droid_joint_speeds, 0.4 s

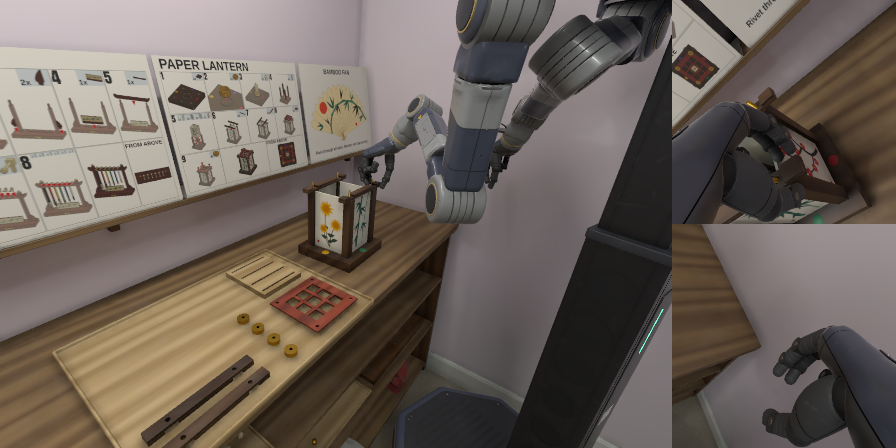R joints -97 76 139 131 -24 -33 -30, 303 -199 218, 0 0 -100, 83 -56 0, 34, tips 15 23 125, 24 71 126, 6 71 125, -10 40 67, -21 39 60. L joints -29 12 -1 99 -32 -88 46, 465 94 212, 1 7 -100, -93 -37 -3, 30, tips 14 -24 125, 24 -69 125, 6 -69 126, -10 -40 63, -21 -39 57. Torso joints 726. Base. Camera -256 693 498, 76 -49 -41, -53 -85 3

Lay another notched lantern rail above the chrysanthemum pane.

[0.00, 0.00, 0.00, 0.00, 0.00, 0.00, 0.00, 0.65, 0.000, 0.000, 0.000, 0.000, 0.000, 0.000, 0.000, 0.000, 0.000, 0.000, 0.000, 0.000, 0.000, 0.000, 0.000, 0.00, 0.08, 0.00, 0.10, 0.00, -0.15, -0.09, 0.69, 0.000, 0.000, 0.000, 0.000, 0.000, 0.000, 0.000, 0.000, 0.000, 0.000, -0.001, 0.003, -0.001, 0.000, 0.003, 0.000, 0.000, 0.000, 0.000]
